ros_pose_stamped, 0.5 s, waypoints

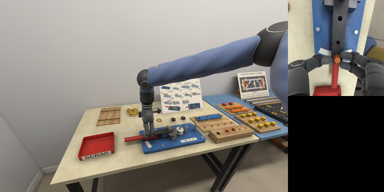R 635 135 81, -6 -3 -100, -89 -46 6, 21, tips 0 -23 158, 15 21 160, -15 21 160. Base. Camera 145 22 585, 86 23 -44, 26 -97 0
pose: {position: {x: 0.6345, y: 0.1351, z: 0.0811}, orientation: {x: 0.854, y: -0.519, z: -0.017, w: 0.026}}
gripper: {position: 0.0208}
thumb: {thumb_x: 0.0000, thumb_y: -0.0226, thumb_z: 0.1584}
index: {index_x: 0.0152, index_y: 0.0206, index_z: 0.1600}
middle: {middle_x: -0.0152, middle_y: 0.0208, middle_z: 0.1600}
base: {forward: 0.0000, left: 0.0000, turn_left: 0.000}

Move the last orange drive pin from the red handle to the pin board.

pose: {position: {x: 0.6345, y: 0.1342, z: 0.0790}, orientation: {x: 0.854, y: -0.519, z: -0.017, w: 0.026}}
gripper: {position: 0.0084}
thumb: {thumb_x: 0.0000, thumb_y: -0.0156, thumb_z: 0.1584}
index: {index_x: 0.0152, index_y: 0.0156, index_z: 0.1600}
middle: {middle_x: -0.0152, middle_y: 0.0158, middle_z: 0.1600}
base: {forward: 0.0000, left: -0.0001, turn_left: 0.000}
